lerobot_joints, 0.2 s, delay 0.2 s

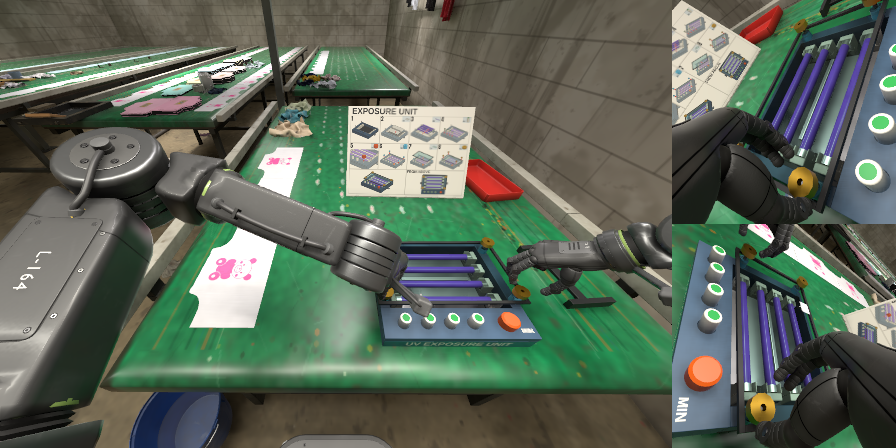R joints 96 100 -91 118 115 -66 -41, 379 -373 102, 0 0 -100, 58 82 0, 37, tips 13 14 104, 20 64 105, 6 64 105, -8 34 53, -18 33 47. L joints 106 12 -100 122 62 -69 84, 380 -103 95, 0 0 -100, -81 58 0, 37, tips 12 -15 105, 20 -64 105, 5 -64 105, -9 -34 53, -19 -34 48. Torso joints 598. Base. Head 0 42. Camera 137 -2 475, 74 0 -67, 0 -100 0
{"right_j1.pos": 95.7, "right_j2.pos": 100.1, "right_j3.pos": -90.7, "right_j4.pos": 117.7, "right_j5.pos": 114.6, "right_j6.pos": -65.6, "right_j7.pos": -41.2, "right_grip.pos": 46, "right_thumb_x.pos": 12.7, "right_thumb_y.pos": 14.3, "right_thumb_z.pos": 104.4, "right_index_x.pos": 20.5, "right_index_y.pos": 64.5, "right_index_z.pos": 104.9, "right_middle_x.pos": 5.8, "right_middle_y.pos": 64.3, "right_middle_z.pos": 104.8, "right_ring_x.pos": -8.0, "right_ring_y.pos": 33.9, "right_ring_z.pos": 53.0, "right_little_x.pos": -17.9, "right_little_y.pos": 33.0, "right_little_z.pos": 47.5, "left_j1.pos": 105.7, "left_j2.pos": 11.7, "left_j3.pos": -100.0, "left_j4.pos": 122.2, "left_j5.pos": 61.6, "left_j6.pos": -68.6, "left_j7.pos": 84.3, "left_grip.pos": 46, "left_thumb_x.pos": 12.4, "left_thumb_y.pos": -14.6, "left_thumb_z.pos": 104.6, "left_index_x.pos": 19.7, "left_index_y.pos": -63.7, "left_index_z.pos": 105.2, "left_middle_x.pos": 5.5, "left_middle_y.pos": -64.4, "left_middle_z.pos": 105.4, "left_ring_x.pos": -8.6, "left_ring_y.pos": -34.4, "left_ring_z.pos": 52.6, "left_little_x.pos": -18.6, "left_little_y.pos": -33.7, "left_little_z.pos": 48.4, "t1.pos": 598.3, "forward.pos": 0.0, "left.pos": 0.0, "turn_left.pos": 0.0, "pan.pos": 0.0, "tilt.pos": 41.9}

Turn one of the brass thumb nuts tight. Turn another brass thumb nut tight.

{"right_j1.pos": 94.9, "right_j2.pos": 100.2, "right_j3.pos": -91.4, "right_j4.pos": 117.8, "right_j5.pos": 114.3, "right_j6.pos": -64.4, "right_j7.pos": -41.9, "right_grip.pos": 47, "right_thumb_x.pos": 13.0, "right_thumb_y.pos": 13.9, "right_thumb_z.pos": 104.4, "right_index_x.pos": 20.4, "right_index_y.pos": 64.5, "right_index_z.pos": 104.9, "right_middle_x.pos": 5.8, "right_middle_y.pos": 64.6, "right_middle_z.pos": 105.3, "right_ring_x.pos": -8.0, "right_ring_y.pos": 33.8, "right_ring_z.pos": 55.7, "right_little_x.pos": -18.0, "right_little_y.pos": 32.9, "right_little_z.pos": 49.1, "left_j1.pos": 105.7, "left_j2.pos": 11.7, "left_j3.pos": -100.0, "left_j4.pos": 122.3, "left_j5.pos": 61.5, "left_j6.pos": -68.6, "left_j7.pos": 84.4, "left_grip.pos": 46, "left_thumb_x.pos": 12.5, "left_thumb_y.pos": -14.4, "left_thumb_z.pos": 104.6, "left_index_x.pos": 19.7, "left_index_y.pos": -64.4, "left_index_z.pos": 105.1, "left_middle_x.pos": 5.5, "left_middle_y.pos": -64.9, "left_middle_z.pos": 105.4, "left_ring_x.pos": -8.6, "left_ring_y.pos": -34.4, "left_ring_z.pos": 55.0, "left_little_x.pos": -17.9, "left_little_y.pos": -33.2, "left_little_z.pos": 49.9, "t1.pos": 598.4, "forward.pos": 0.0, "left.pos": 0.2, "turn_left.pos": 0.0, "pan.pos": -0.1, "tilt.pos": 41.9}
